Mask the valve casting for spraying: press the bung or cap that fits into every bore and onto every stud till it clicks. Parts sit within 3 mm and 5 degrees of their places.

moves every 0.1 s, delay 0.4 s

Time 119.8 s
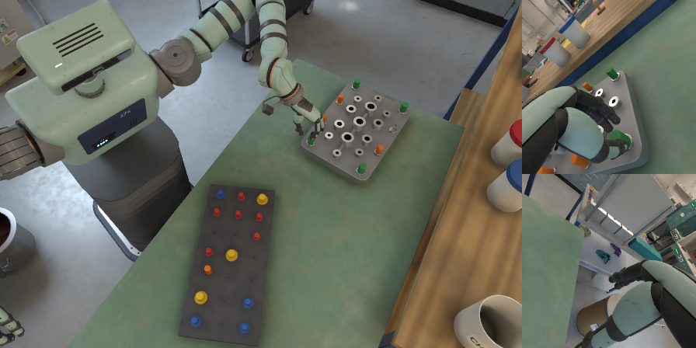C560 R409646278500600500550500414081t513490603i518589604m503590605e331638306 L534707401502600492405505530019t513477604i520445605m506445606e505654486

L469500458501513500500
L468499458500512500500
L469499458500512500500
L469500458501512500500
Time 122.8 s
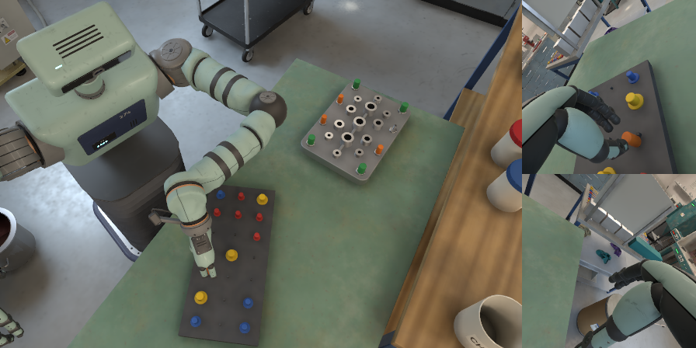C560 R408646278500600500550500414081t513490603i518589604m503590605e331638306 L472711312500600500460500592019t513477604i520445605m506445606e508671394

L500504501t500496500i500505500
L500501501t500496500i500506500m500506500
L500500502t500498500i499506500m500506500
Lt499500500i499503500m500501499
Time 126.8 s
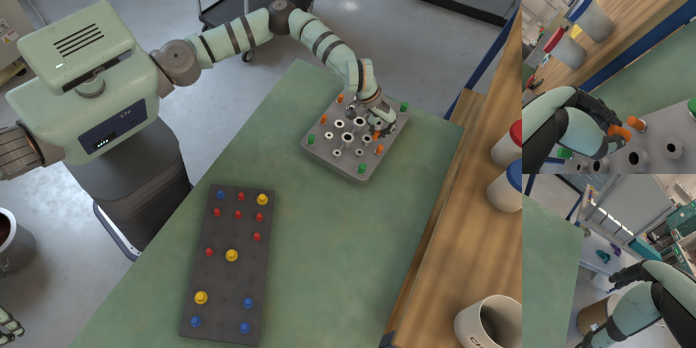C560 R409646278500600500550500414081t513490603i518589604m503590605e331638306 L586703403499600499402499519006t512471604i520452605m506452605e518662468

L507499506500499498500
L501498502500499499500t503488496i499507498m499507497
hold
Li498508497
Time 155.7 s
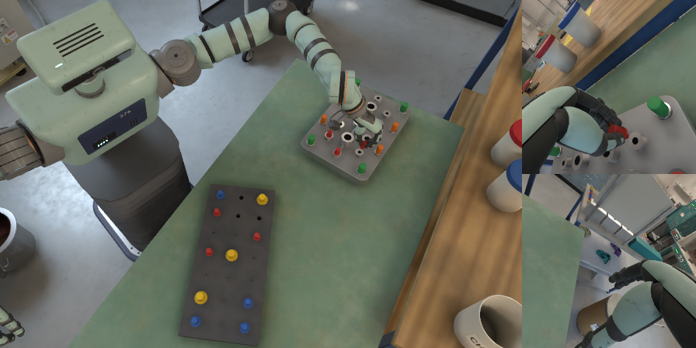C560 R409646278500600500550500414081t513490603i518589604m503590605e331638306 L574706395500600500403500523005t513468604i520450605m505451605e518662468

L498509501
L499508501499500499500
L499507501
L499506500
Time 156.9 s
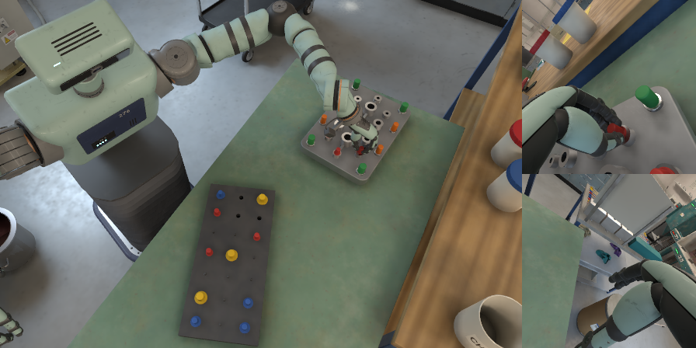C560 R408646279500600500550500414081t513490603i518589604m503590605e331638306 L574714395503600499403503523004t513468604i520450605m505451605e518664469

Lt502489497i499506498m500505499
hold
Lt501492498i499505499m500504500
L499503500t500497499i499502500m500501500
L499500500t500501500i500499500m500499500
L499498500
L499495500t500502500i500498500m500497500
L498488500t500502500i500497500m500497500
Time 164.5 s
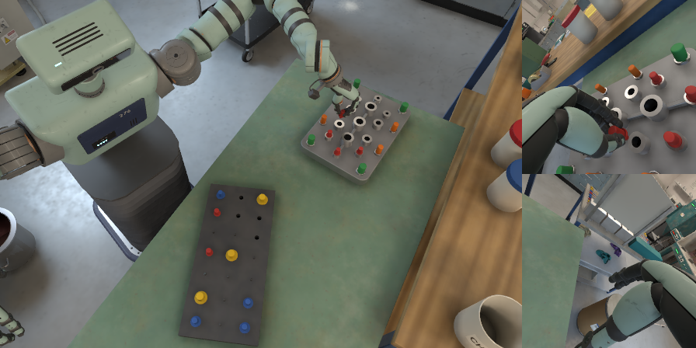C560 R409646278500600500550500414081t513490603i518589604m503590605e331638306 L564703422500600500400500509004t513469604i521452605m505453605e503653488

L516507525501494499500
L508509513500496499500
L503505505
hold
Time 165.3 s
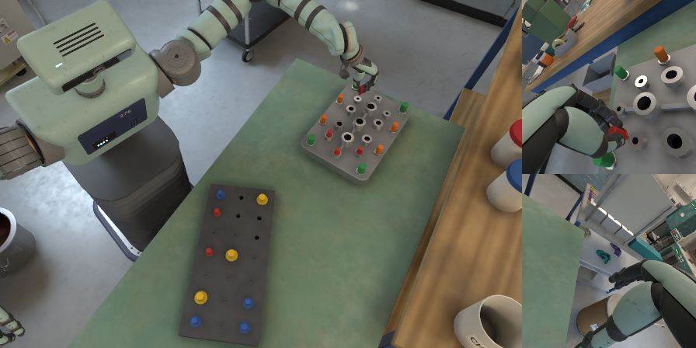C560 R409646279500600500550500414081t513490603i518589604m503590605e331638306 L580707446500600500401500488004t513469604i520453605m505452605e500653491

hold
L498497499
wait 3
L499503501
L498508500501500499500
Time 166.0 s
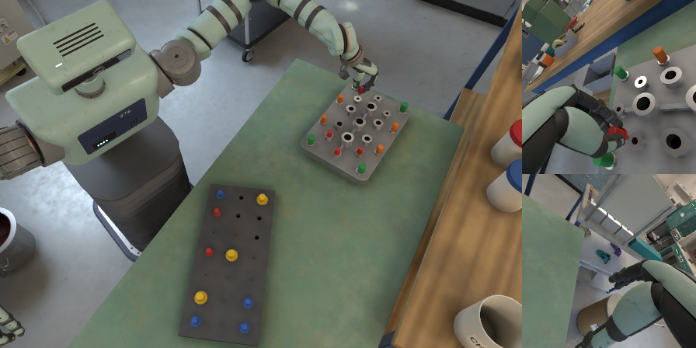C560 R409646279500600500550500414081t513490603i518589604m503590605e331638306 L580706445500600500401500488004t513469604i520453605m505452605e500653491

L498509500
L499507501
L499506501
L499507500
L499507500
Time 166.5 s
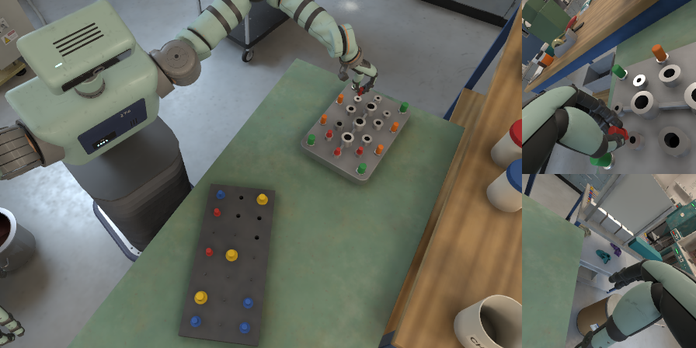C560 R409646279500600500550500414081t513490603i518589604m503590605e331638306 L580708445500600500401501488004t513469604i520453605m505452605e500653491

L499508501t501490497
L499510501t501489496i498507497m500506497
L499511500
L500511500
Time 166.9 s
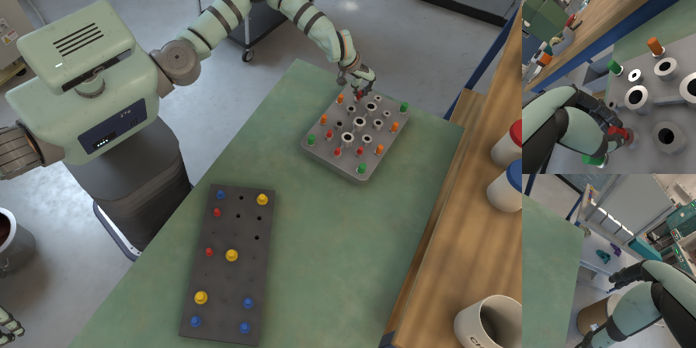C560 R409646279500600500550500414081t513490603i518589604m503590605e331638306 L580712445501600501401501488004t512469604i520453605m505452605e501653491

L500508501
L499508501t502487496i499505498
hold
hold
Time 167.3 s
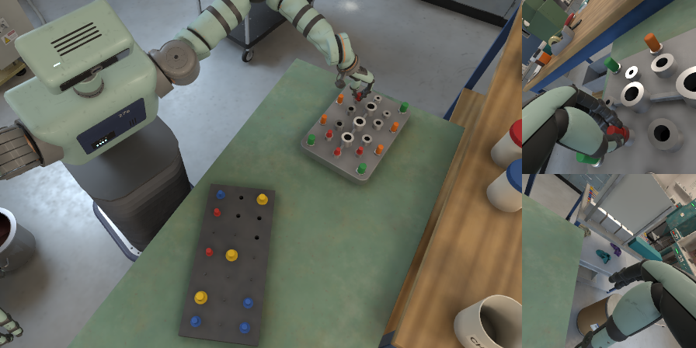C560 R408646278500600500550500414081t513490603i518589604m503590605e331638306 L580715445501600501401501488004t512469604i520453605m505452605e501654490

L500504501t501494498i499503499m500503499
L500500501t500501500i499500500m500501500
L500498501i500499500m500499500
L499495501t500502500i500498500m500498500
L499488501t500502500i500498500m500497500
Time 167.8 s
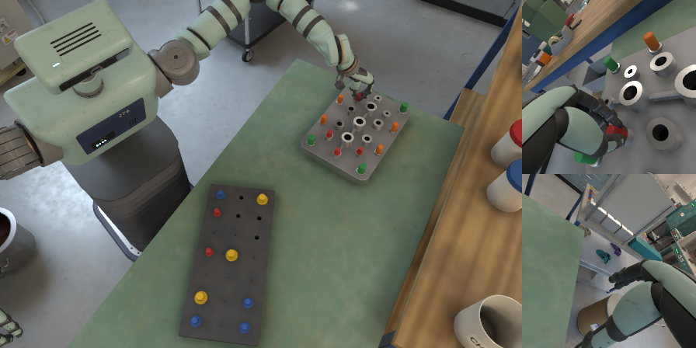C560 R408646278500600500550500414081t513490603i518589604m503590605e332638306 L580715445502600501401502488004t512469604i521453604m505452604e501654490

L496480498t500502500i500497500m500497500
L484479487500504500500t500502499m500497500
L471483476500508500500t500501500i500498500e495500505
L464489469500511500500t500501500i500498500m501498500e496501505
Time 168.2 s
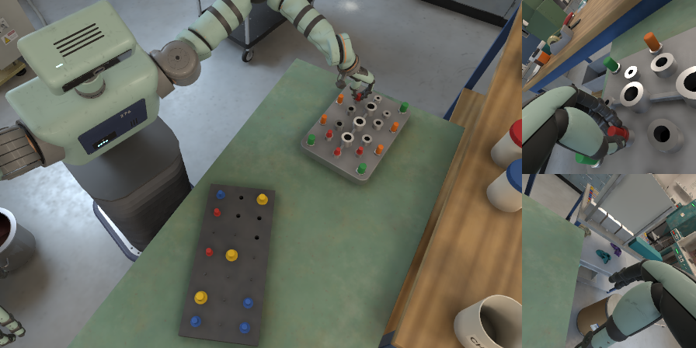C560 R409646278500600500550500414081t513490603i518589604m503590605e332638306 L580714445501600501401501488008t512472604i521451605m504451604e501653490

L461495465500513500500m501499501e498500502
L459499464500513501500t501501501m501499501e501500499
L458500464499513501500m500499501e503501497
L459499464499513501500e506502495
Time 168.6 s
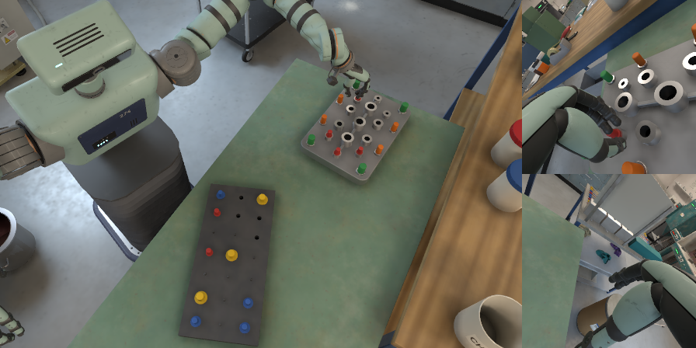C560 R409646279500600500550500414081t513490603i518589604m503590605e331638306 L572706438501600501400501496013t512474604i521448605m505448604e498652492

L459499464500514501500i499499501
L458500464500514501500
L458500464499513501500
L459500464499513501500
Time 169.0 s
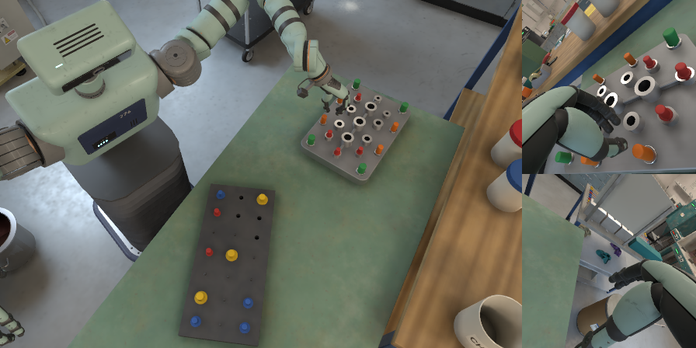C560 R409646278500600500550500414081t513490603i518589604m503590605e332638306 L554706422502600500401502516016t513475605i521447605m505446605e498652493

L459500464500514501500
L459500464500514501500
L459499465500513501500
L458499465500513501500
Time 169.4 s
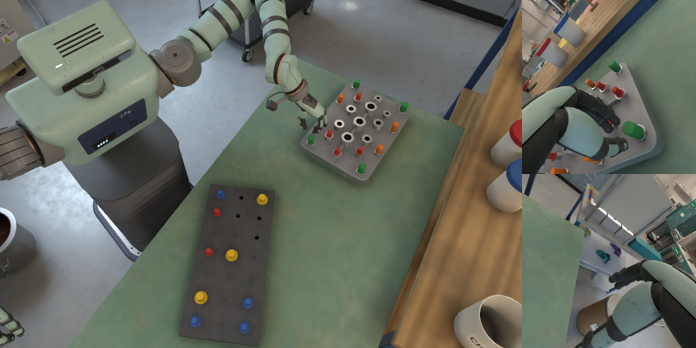C560 R409646278500600500550500414081t513490603i518589604m503590605e332638306 L537706406501600500407501536016t513475605i520446606m505446605e502653489

L459500464500513501500e523507458
L459500464499513501500
L459499465499513500500
L459499465500513500500
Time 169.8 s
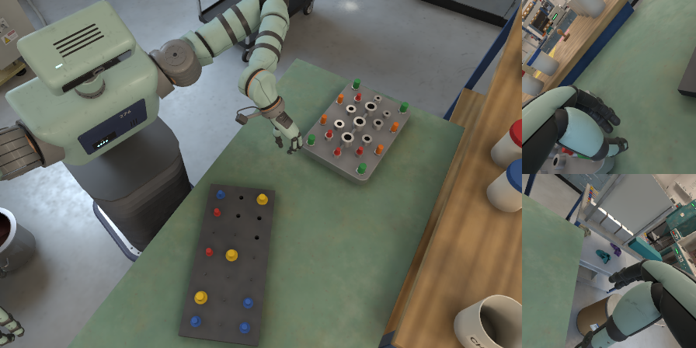C560 R409646278500600500550500414081t513490603i518589604m503590605e332638306 L519707390501600501416500554016t513475605i520446606m505446605e511657478

L459499465500513501500
L460500466499513501500
L460501466499513501500
L463503468499512500500
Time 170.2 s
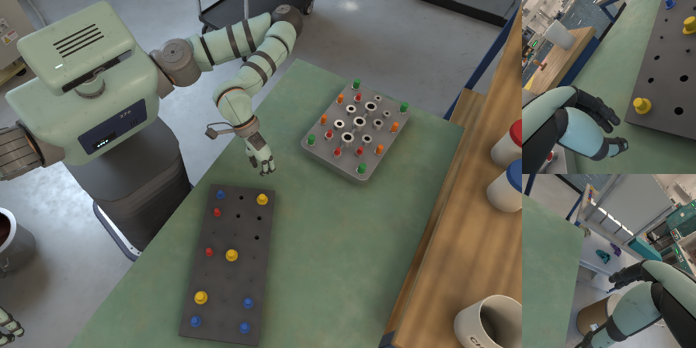C560 R409646278500600500550500414081t513490603i518589604m503590605e331638306 L501707374501600500428500569016t513475605i520446606m505446605e520660458

L468506473499511500500
L478509483499508501500
L489511492499504501500
L496507497
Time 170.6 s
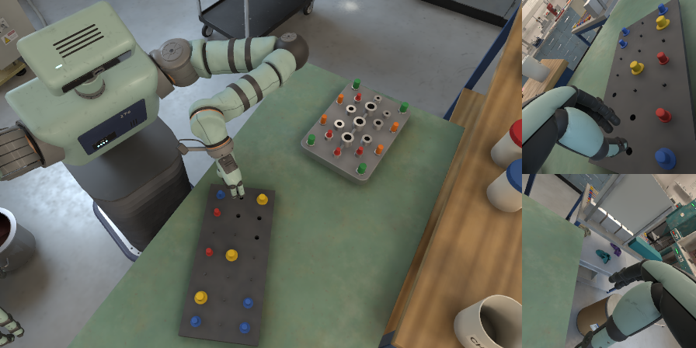C560 R409646278500600500550500414081t513490603i518589604m503590605e331638306 L484708358500600501443500582016t513475605i520446606m505446605e522662434

hold
L500499502500500500500
hold
L500499501
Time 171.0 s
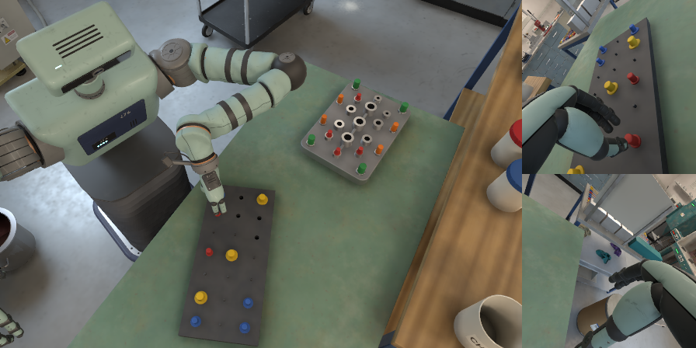C560 R408646278500600500550500414081t513490603i518589604m503590605e331638306 L475712350500600500451500587016t513475605i520446606m505446605e521665421

L501505501
L501511503
L500512503
L499511502t500496500i500504500m500503500
L499508501t500494500i500506500m500505500
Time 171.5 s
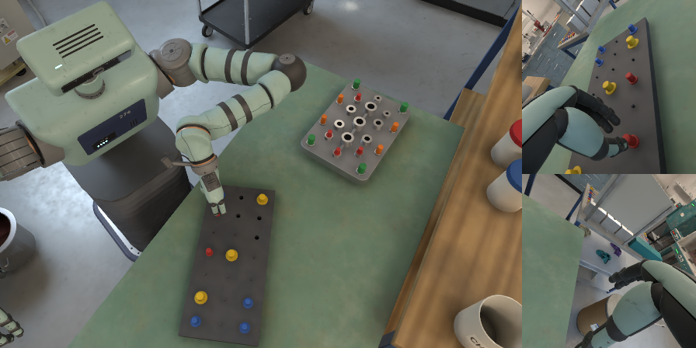C560 R408646278500600500550500414081t513490603i518589604m503590605e331638306 L475713350500600500451500587016t513475605i520446606m505446605e521666420

L500504501t500494500i500506500m500505500
L500502501t500494500i500507500m500505500
Lt500498499i500502499m500501499
Lt500493497i500504498m500502498
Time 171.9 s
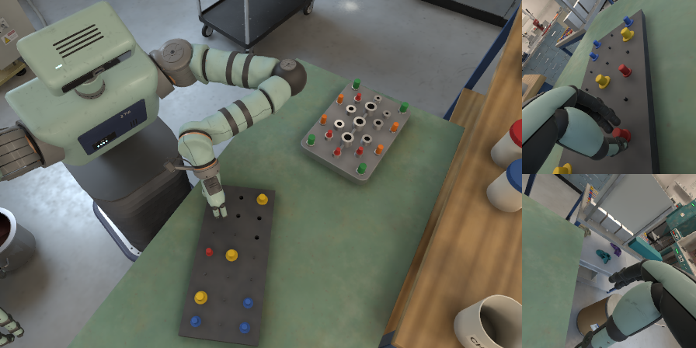C560 R409646278500600500550500414081t513490603i518589604m503590605e331638306 L475718351500600500451500587015t513475605i520446606m505447605e521670420

Lt501488495i499505497m500504497
Lt501485494i498507497m500506497
hold
Lt501487496
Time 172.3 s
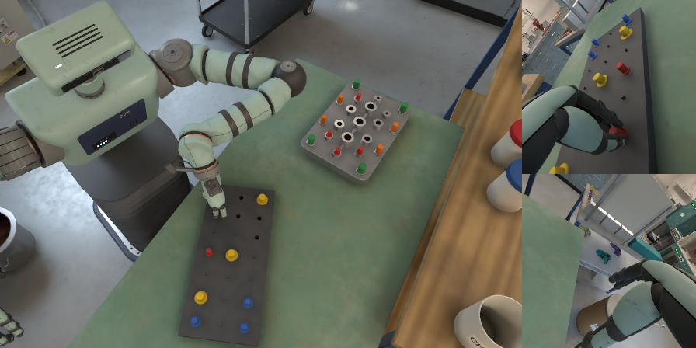C560 R408646278500600500550500414081t513490603i518589604m503590605e331638306 L475720351500600500451500587007t513471605i520452606m505451605e521671420

hold
L500499502
hold
hold
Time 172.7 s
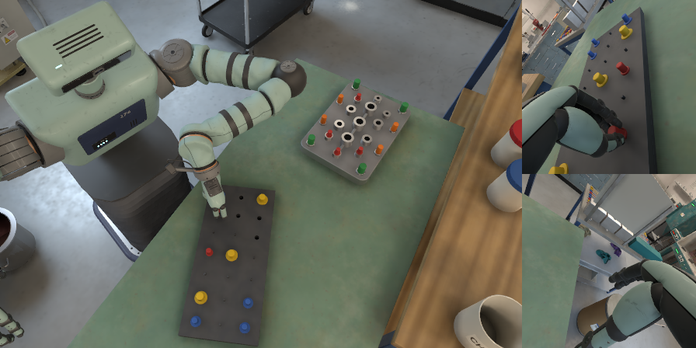C560 R409646278500600500550500414081t513490603i518589604m503590605e331638306 L475720351500600500451500587005t513469604i520452605m505451605e521671420

hold
L500490501
L501479502
L507468506500497500500
L515461511500493500500
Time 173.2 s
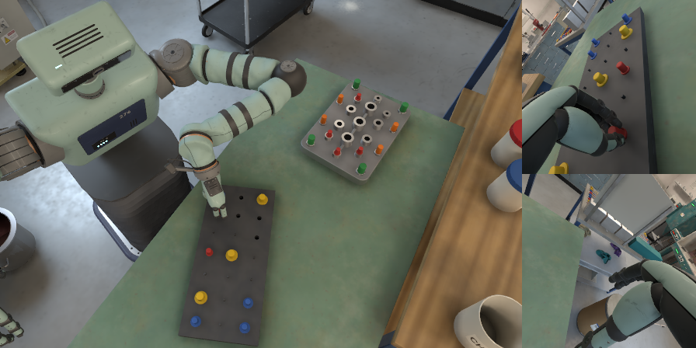C560 R408646278500600500550500414081t513490603i518589604m503590605e331638306 L476720351500600500451500587005t513469604i520452605m506451605e521671420

L527467519500490500500
L538479525500489500500
L544489529500489500500
L546496530500489500500
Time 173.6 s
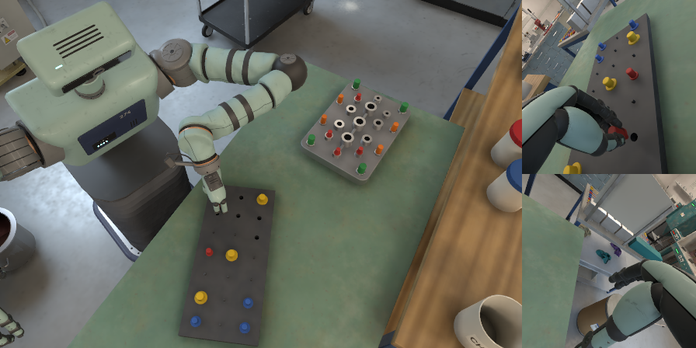C560 R409646278500600500550500414081t513490603i518589604m503590605e331638306 L477712352500600500450500586005t513469604i520452605m506451605e521665422

L546499529501489500500
L546499529501489499500
L545498530500489499500
L545498530500489499500
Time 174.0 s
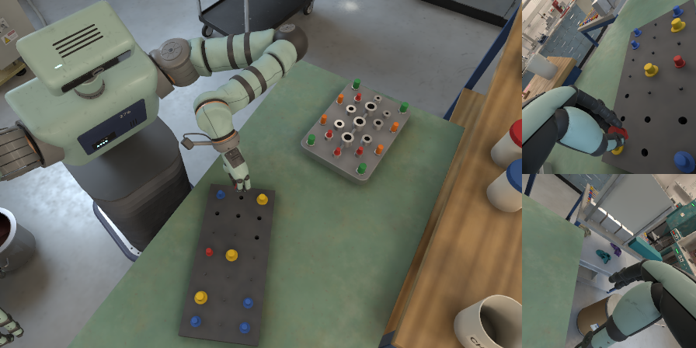C560 R408646278500600500550500414081t513490603i518589604m503590605e331638306 L490702360500600500438500579005t513469604i520452605m506451605e522659441

L545499529500489500500
L544499529500489500500
L545498529501488499500t502487495
L545498529501489499500
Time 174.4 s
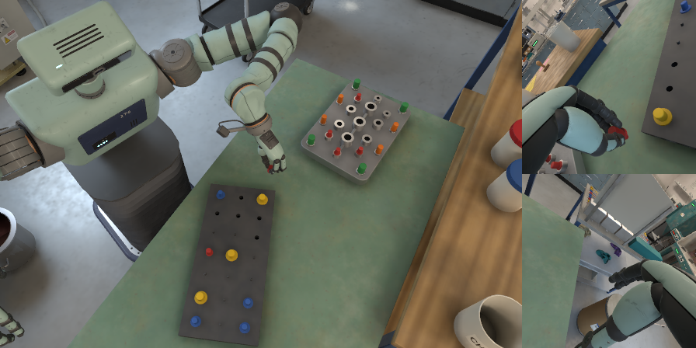C560 R409646278500600500550500414081t513490603i518589604m503590605e331638306 L513702375500600500425500566005t513469604i520452605m506451605e519659462

L544499529500489499500
L544499530500489499500
L545498529500489499500
L545498529500489499500
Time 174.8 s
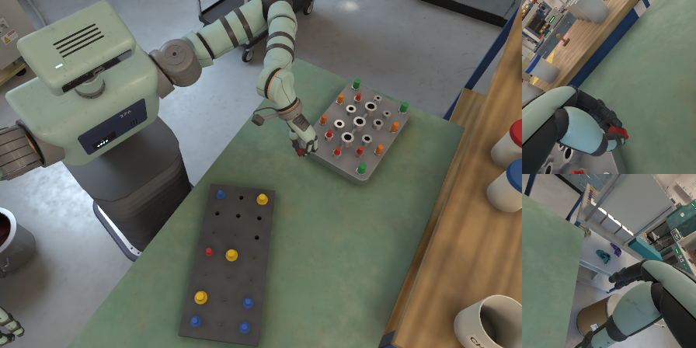C560 R409646278500600500550500414081t513490603i518589604m503590605e331638306 L533702388499600500414500552005t513469604i520452605m506451605e513657475

L544499529500489499500
L544499529500488499500
L545499529500488499500
L544498528500489499500
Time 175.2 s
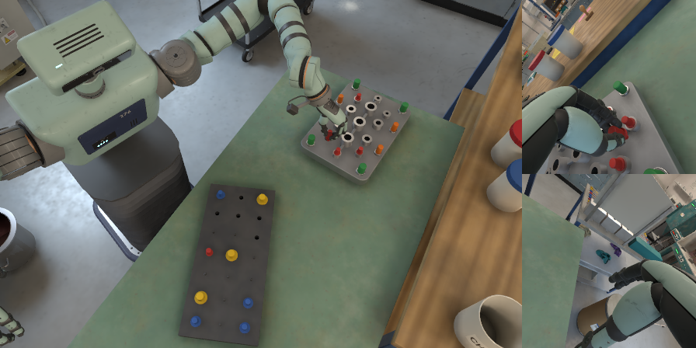C560 R409646279500600500550500414081t513490603i518589604m503590605e331638306 L553702401499600500407500537005t513469604i520452605m506451605e509656482

L544499528501489499500
L543499528501489499500
L541501526500490499500
L536504522500491499500e512508482
